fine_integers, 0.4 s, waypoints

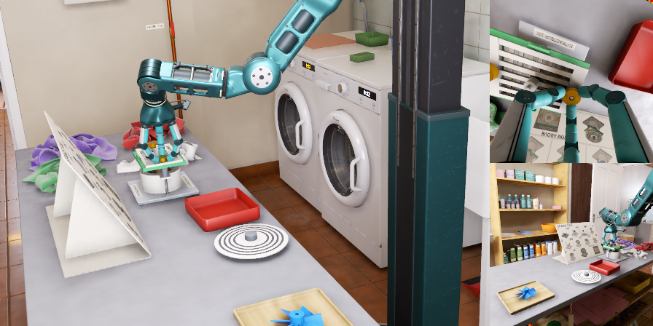R 540 -173 943, -1 1 -100, 5 100 1, 24, tips 0 -20 151, 18 10 151, -17 10 150. Base. Camera 624 1483 1514, -17 -92 -35, -98 20 -7
54007,-17308,94285,-847,-31347,-99,2368,0,-2018,15105,1788,1032,15099,-1697,980,15046,0,0,0

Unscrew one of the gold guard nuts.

53920,-17316,94292,12533,-28809,-13,877,0,-1294,14797,698,454,14596,-730,457,14565,-1,0,0
